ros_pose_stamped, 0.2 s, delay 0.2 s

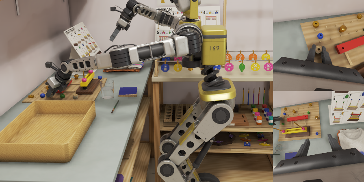R 460 -238 236, 59 8 -81, 14 -99 0, 61. L 708 143 38, 60 -33 -73, -48 -88 0, 20. Base. Camera 89 1804 591, 12 -94 -31, -99 -11 -4
right_pose: {position: {x: 0.4601, y: -0.2381, z: 0.2359}, orientation: {x: -0.948, y: -0.065, z: -0.310, w: 0.022}}
right_gripper: {position: 0.0611}
left_pose: {position: {x: 0.7083, y: 0.1426, z: 0.0376}, orientation: {x: 0.901, y: -0.229, z: 0.358, w: 0.091}}
left_gripper: {position: 0.0204}
base: {forward: 0.0000, left: 0.0000, turn_left: 0.000}

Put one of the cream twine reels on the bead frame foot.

right_pose: {position: {x: 0.4602, y: -0.2383, z: 0.2360}, orientation: {x: -0.948, y: -0.066, z: -0.310, w: 0.021}}
left_pose: {position: {x: 0.6809, y: 0.1201, z: 0.1099}, orientation: {x: 0.901, y: -0.230, z: 0.357, w: 0.092}}
left_gripper: {position: 0.0003}
